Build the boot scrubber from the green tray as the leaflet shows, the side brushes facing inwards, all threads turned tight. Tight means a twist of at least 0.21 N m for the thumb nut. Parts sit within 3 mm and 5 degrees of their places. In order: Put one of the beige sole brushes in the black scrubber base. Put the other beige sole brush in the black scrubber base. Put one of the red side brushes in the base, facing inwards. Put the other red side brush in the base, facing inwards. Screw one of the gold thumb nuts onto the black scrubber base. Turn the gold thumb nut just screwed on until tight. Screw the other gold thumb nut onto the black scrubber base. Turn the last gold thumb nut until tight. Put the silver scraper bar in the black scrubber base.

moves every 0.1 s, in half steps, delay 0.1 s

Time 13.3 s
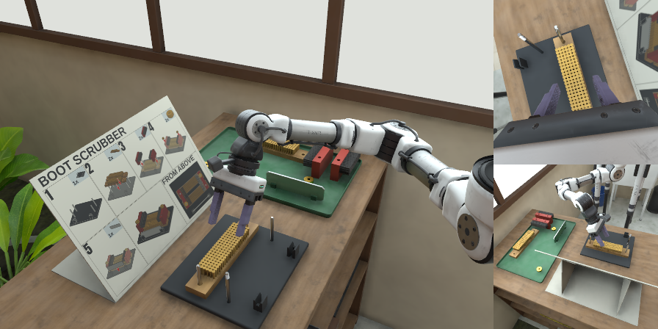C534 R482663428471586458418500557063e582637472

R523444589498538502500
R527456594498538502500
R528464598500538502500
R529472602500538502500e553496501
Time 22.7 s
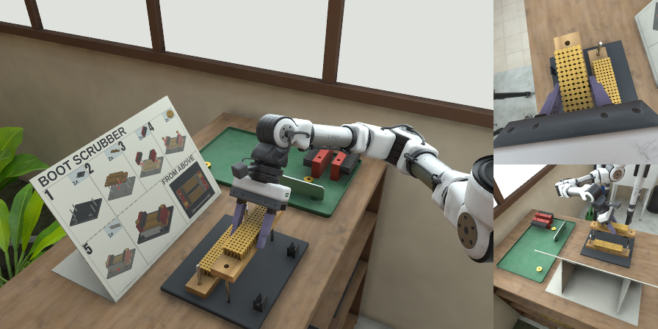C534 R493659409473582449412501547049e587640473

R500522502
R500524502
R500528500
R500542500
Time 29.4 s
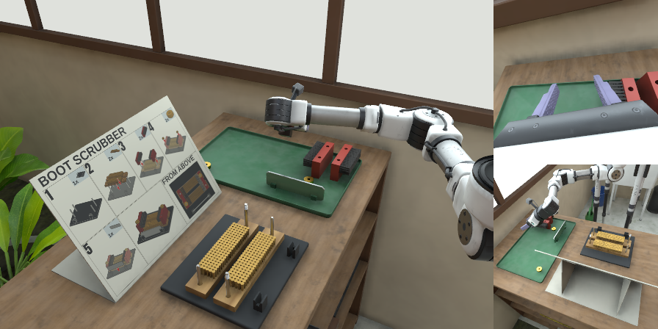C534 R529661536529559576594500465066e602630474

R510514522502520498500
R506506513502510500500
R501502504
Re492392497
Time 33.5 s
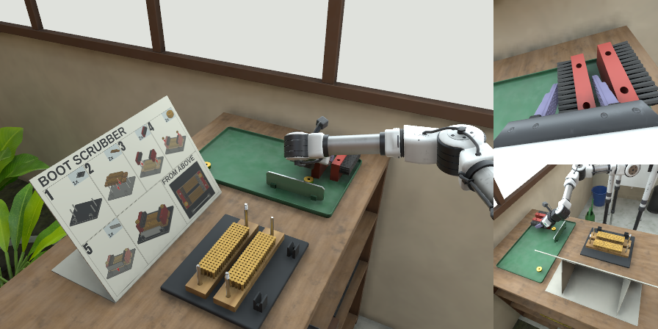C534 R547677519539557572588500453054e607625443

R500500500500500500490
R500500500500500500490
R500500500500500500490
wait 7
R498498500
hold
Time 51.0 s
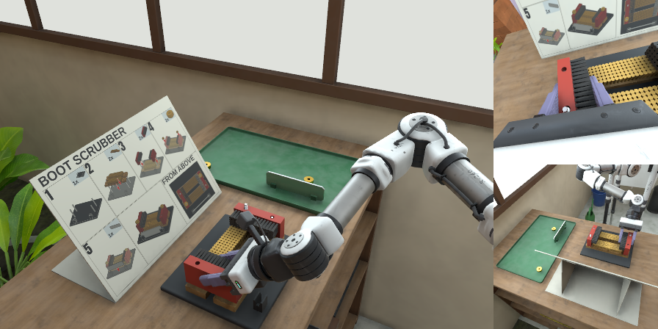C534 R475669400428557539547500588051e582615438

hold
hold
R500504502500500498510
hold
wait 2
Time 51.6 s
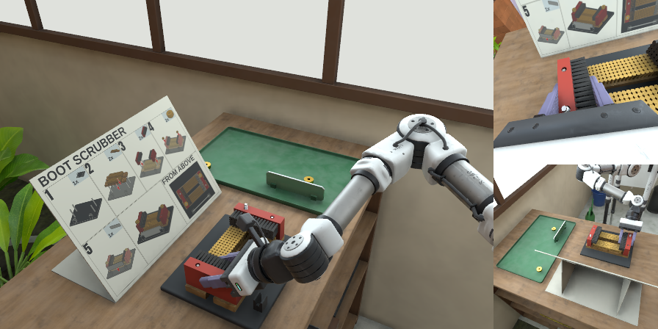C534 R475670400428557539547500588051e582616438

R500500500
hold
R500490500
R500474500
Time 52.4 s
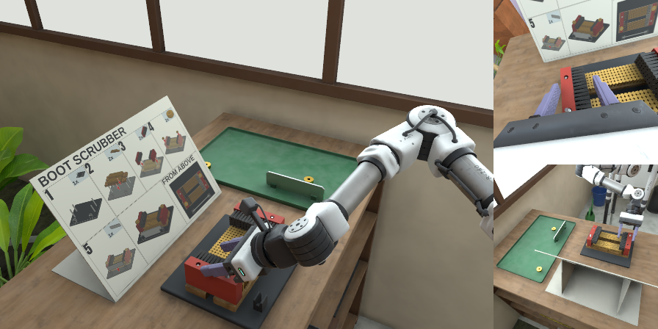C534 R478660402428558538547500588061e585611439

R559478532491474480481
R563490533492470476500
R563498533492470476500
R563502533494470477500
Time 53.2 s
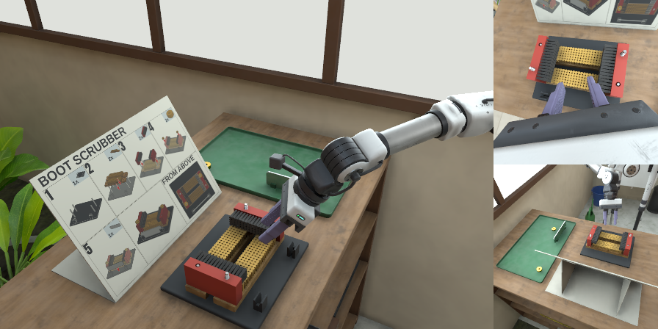C534 R504656416441581505508500600042e623599438

R567512536500470476500
R567514536500470476500
R567514536502470476500
R567514538504470476500
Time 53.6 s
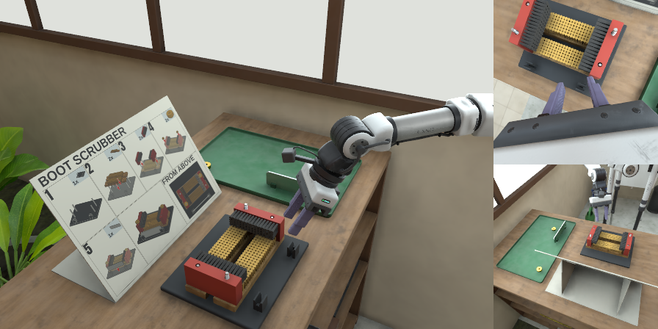C534 R518659423456589494487500599042e633602436

R567514538506470477500
R568516540508470475500
R568516540508472475500
R568514540508472477500
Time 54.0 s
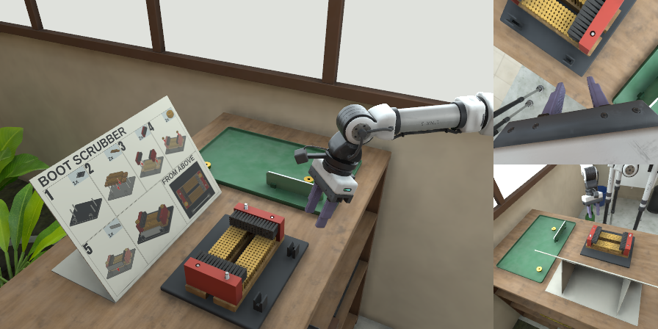C534 R532662431473596491465500594042e638603435

R568514540510472477500
R566516542512470478500
R562514541512472480500
R559512536511476482500
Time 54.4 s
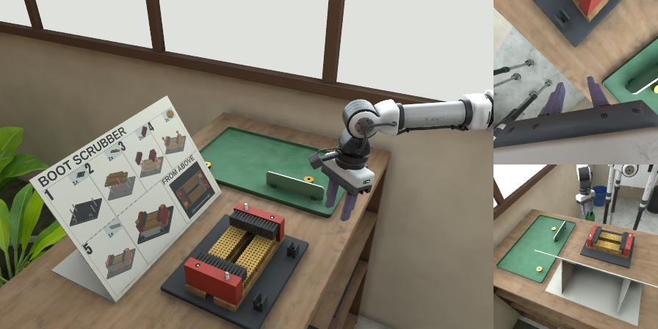C534 R547665440490599494446500584042e641602434

R550510531511480486500
R533508522508486491500
R518504513505492495500
R507502505503496496500
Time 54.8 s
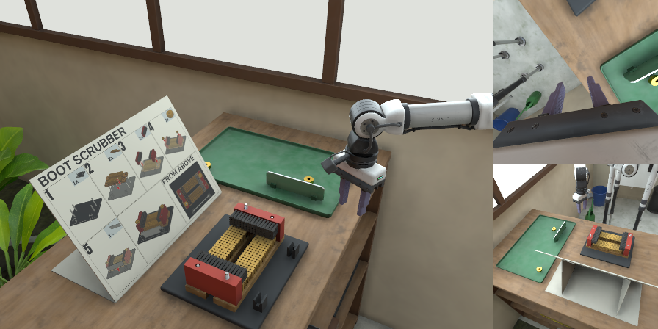C534 R555667446499600499436500577042e645600432

hold
hold
B503498500
B511492500
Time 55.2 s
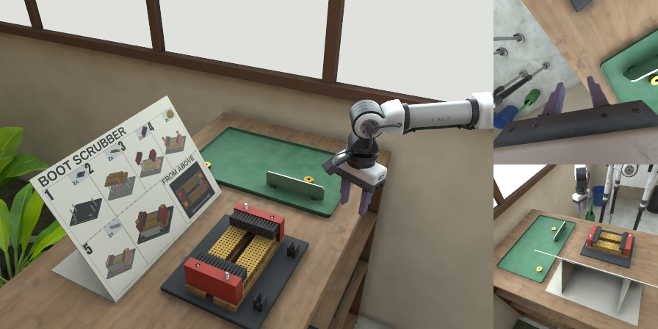C534 R556667446500600500435500576042e645600432

B521483500
B532475501
B540469501
B546465501
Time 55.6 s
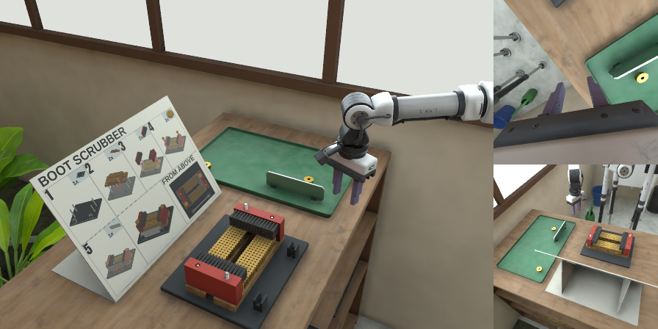C534 R552667458500600500435500576042e642600441

B549462501
B549462501
B547464501
B541469501
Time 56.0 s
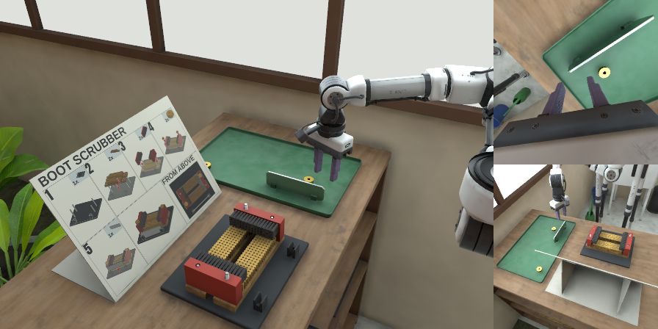C534 R544667483500600500435500576042e634600465

B533475501
B523482500
B512491500
hold
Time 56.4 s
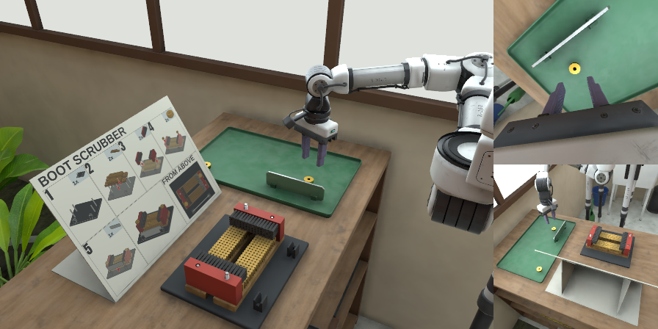C534 R539667498500600500434500575042e627600483

hold
hold
hold
hold
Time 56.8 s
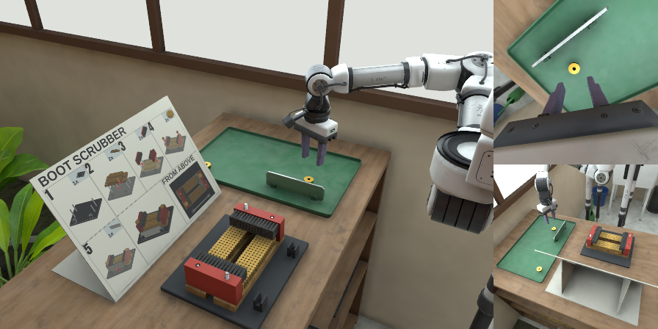C534 R539667498500600500434500575042e627600484

hold
R500500498500506500500
R498502498500512500500
R499502496500518500500
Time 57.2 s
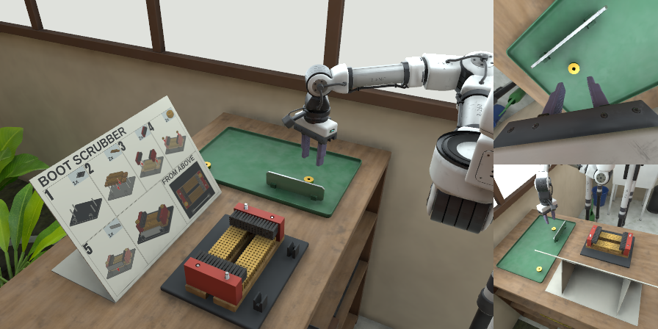C534 R538667498500600500437500577042e627600484

R497504493500522500500
R497512493500520500500
R497524493500516500500
R497536495
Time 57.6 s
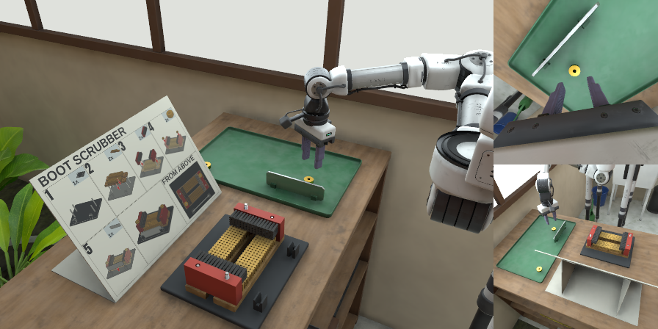C534 R538669496500600500448500585042e627599484

R496544497
R496548499
R496548499
R496542497
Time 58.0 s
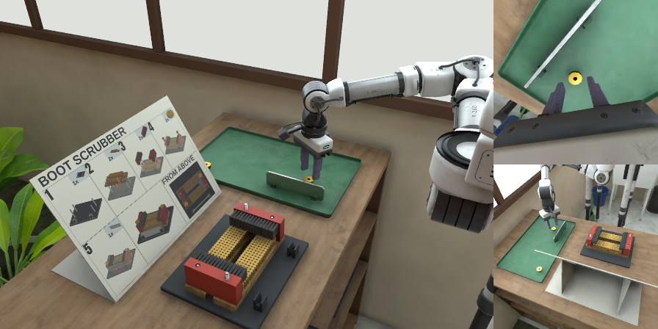C534 R537678496500600500450500587042e625603486

R498532498
R498516500
hold
R500500500
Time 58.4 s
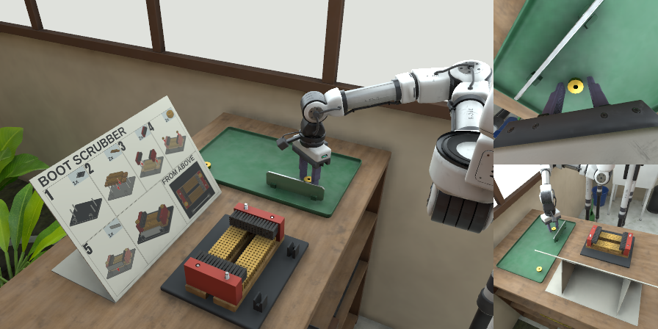C534 R537684496500600500450500587042e624606487

R500500500500502500460
R500500500500502500460
R500500500500500500460
hold
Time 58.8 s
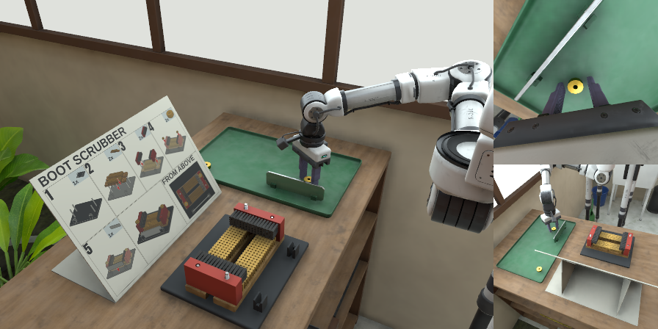C534 R537684495500600500451500587042e624606487

R500500500500500500460
hold
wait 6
R502500498
hold
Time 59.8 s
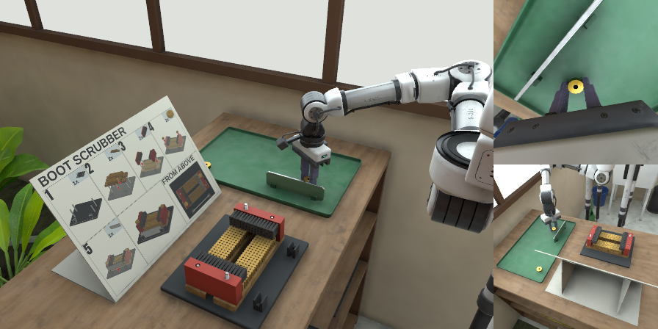C534 R537684495500600500450500587027e624606487

hold
hold
R496482497
R495464495500498500500
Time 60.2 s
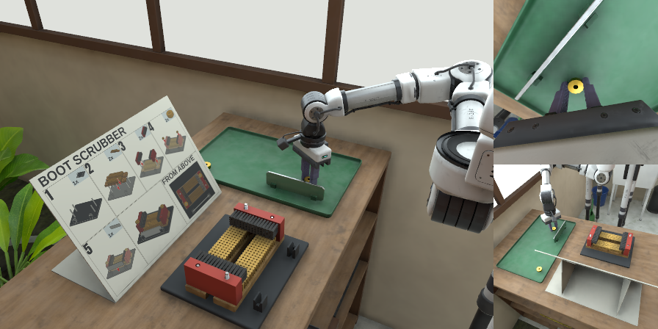C534 R537684495500600500451500587027e625606487

R490454490500490500500
R486452485500478500500
R483454483500468500500
R483458483500464500500
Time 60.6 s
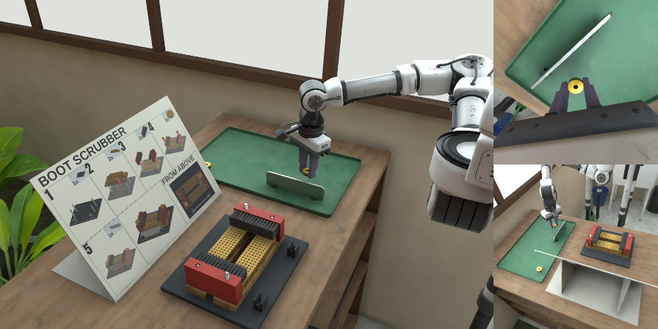C534 R534674493500600500441500581027e624602486

R481460482500462500500
R479462480500462500500
R477464478500462500500
R475464478500462500500
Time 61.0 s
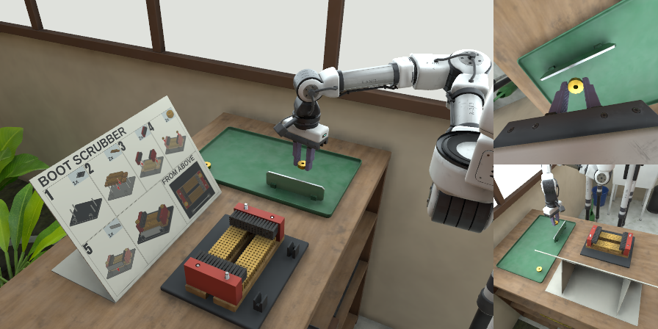C534 R530665489500600501421500562027e621599486

R476466476498462500500
R474468475498462500500
R474470475500462500500
R472470475500462500500
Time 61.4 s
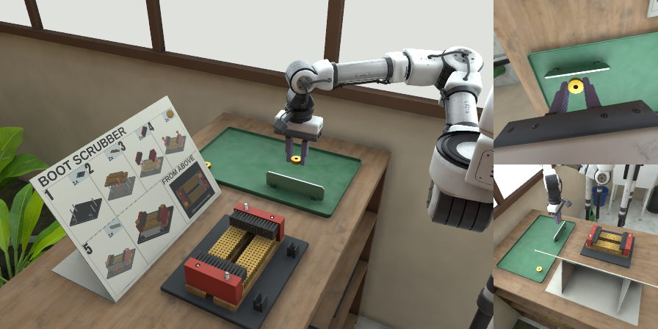C534 R525658484500600500407500537027e616598487

R472472473500462500500
R470474473500462500500
R471476471500462500500
R471476471500462500500
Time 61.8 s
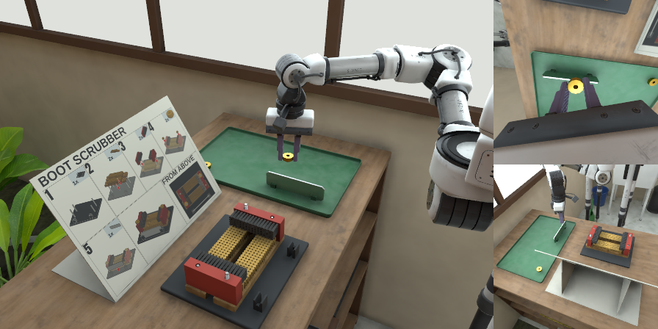C534 R519653478500600500401500510027e610597489

R469480470500460500500
R469482470500462500500
R467484468500462500500
R467486468500462500500
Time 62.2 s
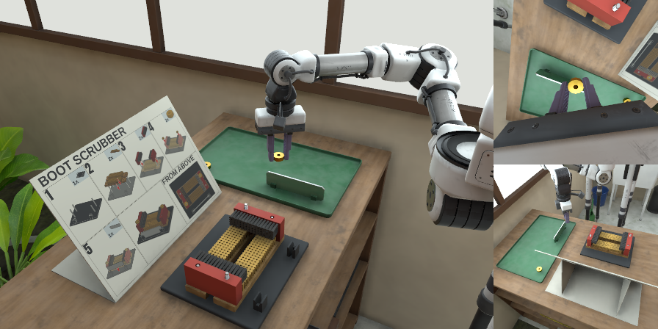C534 R512648472500600500402500482027e602597490

R467490468500462500500
R467492468500462500500
R465496468500462500500
R465498468500462500500
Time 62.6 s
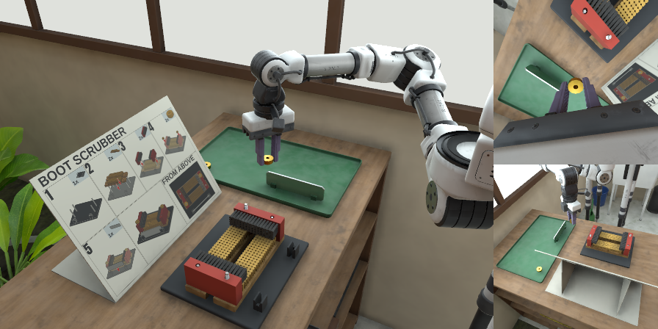C534 R505646465500600500411500455027e593598491

R465502468500462500500
R465506468500462500500
R467510468500462500500
R467512468500462500500
